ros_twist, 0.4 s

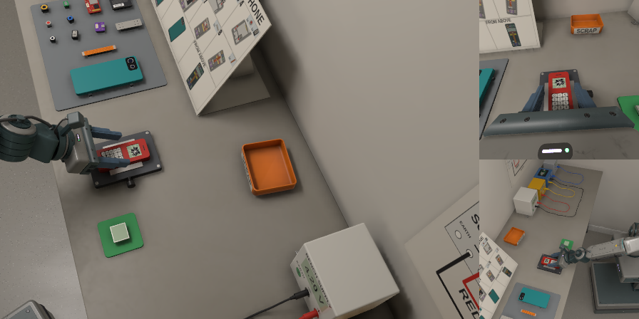R 609 149 51, 75 -25 -61, -32 -95 0, 60. Base. Camera 422 -360 975, 36 32 -88, 77 -63 9

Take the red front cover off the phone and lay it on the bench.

twist: {linear: {x: 0.005, y: -0.002, z: -0.033}, angular: {x: 0.00, y: 0.00, z: 0.00}}
gripper: {position: 0.060}
cmd_vel: {linear: {x: 0.000, y: 0.000}, angular: {z: 0.000}}
